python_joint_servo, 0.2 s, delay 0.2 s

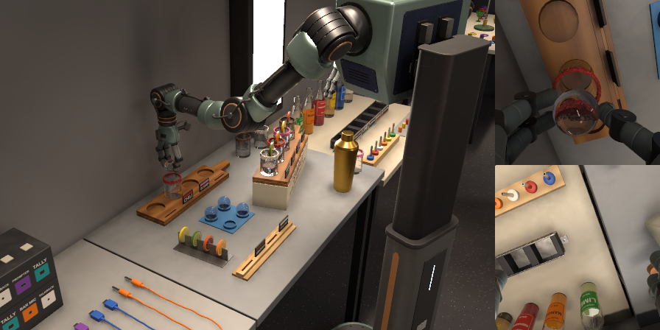R joints 23 16 93 16 -115 -89, 517 -328 244, 0 0 -100, 0 100 0, 126, tips 0 -75 146, 12 74 147, -12 74 147. L joints 34 17 55 14 -90 -10, 576 392 138, -1 0 -100, -100 0 1, 35, tips 0 27 145, 12 -26 147, -12 -26 146. Torso joints 943. Base. Camera -772 1127 970, 69 -54 -48, -61 -79 0
right.servo_j([0.394, 0.275, 1.627, 0.283, -2.014, -1.553])
right.gripper.move(0.126)
right.move_thumb(0.000, -0.075, 0.146)
right.move_index(0.012, 0.074, 0.147)
right.move_middle(-0.012, 0.074, 0.147)
left.servo_j([0.589, 0.297, 0.956, 0.245, -1.571, -0.170])
left.gripper.move(0.035)
left.move_thumb(0.000, 0.027, 0.145)
left.move_index(0.012, -0.026, 0.147)
left.move_middle(-0.012, -0.026, 0.146)
torso.move(0.943)
base.move(0.000, 0.000, 0.000)

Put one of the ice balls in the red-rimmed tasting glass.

right.servo_j([0.395, 0.274, 1.625, 0.282, -2.013, -1.554])
left.servo_j([0.597, 0.288, 0.887, 0.236, -1.508, -0.182])
left.gripper.move(0.020)
left.move_thumb(0.000, 0.020, 0.144)
left.move_index(0.012, -0.020, 0.146)
left.move_middle(-0.012, -0.021, 0.145)
